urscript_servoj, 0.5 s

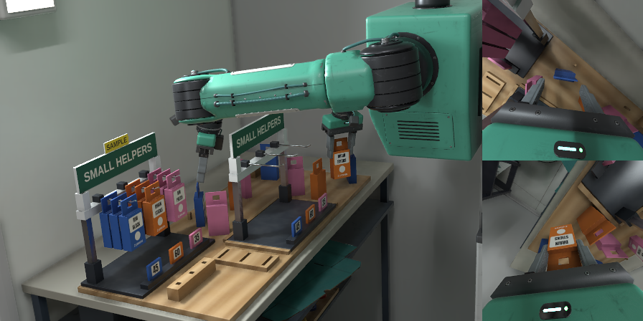R joints 72 73 -99 136 55 -80 -70, 398 -341 147, 16 -14 -98, 67 75 0, 55. L joints 84 9 -100 75 73 -80 -83, 675 -8 164, 20 11 -97, 48 -88 0, 72. Torso joints 791. Base. Camera -272 1444 724, 47 -83 -29, -88 -47 -8
servoj([1.2599, 1.2782, -1.7202, 2.3731, 0.9655, -1.4030, -1.2208]) # right
rq_move(126) # right
servoj([1.4642, 0.1615, -1.7373, 1.3053, 1.2756, -1.3908, -1.4421]) # left
rq_move(88) # left
set_torso([0.791])
set_base([0.000, 0.000, 0.0000])

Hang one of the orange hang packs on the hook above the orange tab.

servoj([1.3044, 0.9846, -1.7369, 2.4783, 0.9721, -1.5279, -1.2040]) # right
rq_move(130) # right
servoj([1.4528, 0.1421, -1.7476, 1.2932, 1.2509, -1.3804, -1.4250]) # left
set_base([0.000, 0.000, -0.0003])
